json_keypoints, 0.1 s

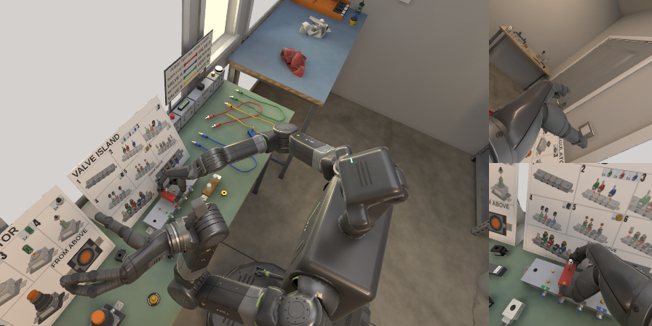R 539 -24 69, 0 50 -87, 100 0 0, 47, tips 15 15 125, 23 78 125, 5 77 125, -10 43 56, -22 42 50. L 446 341 511, 95 29 7, 29 -96 -1, 96, tips 15 12 123, 21 -106 124, 4 -106 125, -13 -107 122, -28 -104 102. Base. Camera 195 440 1065, 14 -59 -79, -88 -44 17
{"right": {"points": [539.2, -84.1, 172.7, 505.5, -24.3, 68.7, 572.6, -24.0, 68.8], "thumb": [14.6, 15.4, 124.6], "index": [23.2, 77.5, 125.4], "middle": [5.4, 77.5, 125.3], "ring": [-10.1, 43.4, 55.5], "little": [-22.1, 41.8, 50.4]}, "left": {"points": [331.6, 306.7, 502.1, 463.0, 286.0, 509.8, 429.2, 396.9, 511.4], "thumb": [15.0, 12.0, 123.1], "index": [21.1, -105.6, 124.2], "middle": [4.0, -106.2, 125.3], "ring": [-12.6, -106.9, 121.5], "little": [-28.2, -104.4, 102.2]}, "base": [0.0, 0.0, 0.000]}

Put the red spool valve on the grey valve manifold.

{"right": {"points": [538.8, -84.6, 169.6, 512.3, -24.8, 65.6, 564.9, -24.5, 65.6], "thumb": [19.7, 67.4, 102.7], "index": [21.2, 49.1, 117.4], "middle": [5.0, 49.9, 115.2], "ring": [-10.2, 43.6, 55.4], "little": [-21.8, 41.9, 50.3]}, "left": {"points": [331.6, 306.7, 502.1, 463.0, 286.1, 509.8, 429.1, 397.0, 511.4]}}
